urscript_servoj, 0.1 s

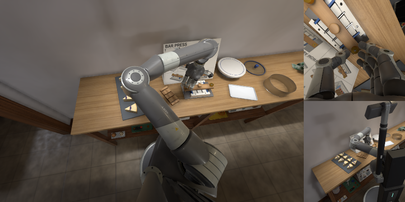R joints -69 74 -93 111 40 105 120, 546 93 114, 0 0 -100, -96 27 0, 22, tips 0 -25 176, 30 19 178, 0 20 178, -30 19 178. Torso joints 784. Base. Camera 0 179 754, 44 16 -88, 34 -94 0
servoj([-1.1983, 1.2846, -1.6234, 1.9394, 0.7047, 1.8340, 2.0930])
rq_move(218)
set_thumb([0.000, -0.025, 0.176])
set_index([0.030, 0.019, 0.178])
set_middle([0.000, 0.020, 0.178])
set_ring([-0.030, 0.019, 0.178])
set_torso([0.784])
set_base([0.000, 0.000, 0.0000])

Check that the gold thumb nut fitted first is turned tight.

servoj([-1.1508, 1.2005, -1.5908, 1.9102, 0.6654, 1.7665, 1.8937])
rq_move(224)
set_thumb([0.000, -0.022, 0.176])
set_index([0.030, 0.020, 0.178])
set_middle([0.000, 0.019, 0.178])
set_ring([-0.030, 0.020, 0.178])
set_base([0.000, 0.000, -0.0001])
